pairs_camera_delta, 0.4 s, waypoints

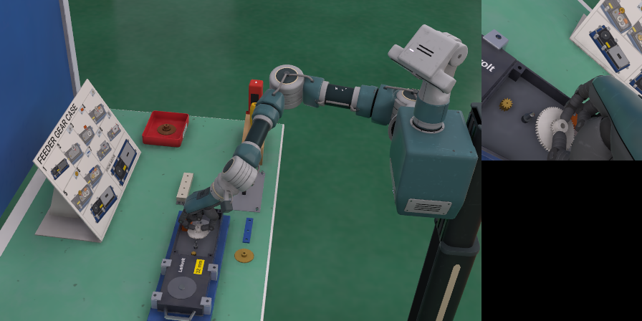R -116 189 1703, -3 80 60, -99 -9 7, 6, tips 18 32 107, 18 60 108, 7 45 63, -10 42 56, -22 42 51. Base. Camera 1236, 3 -80 -60

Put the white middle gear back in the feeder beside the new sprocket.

position x=+0 y=+4 z=+3 grip=-6 thumb thumb_x=+1 thumb_y=+8 thumb_z=-4 index index_x=+2 index_y=-9 index_z=-5 middle middle_x=+0 middle_y=-1 middle_z=+0 ring ring_x=+0 ring_y=-1 ring_z=+1 little little_x=+0 little_y=+0 little_z=+0 | base forward=+0 left=+0 turn_left=+0.0
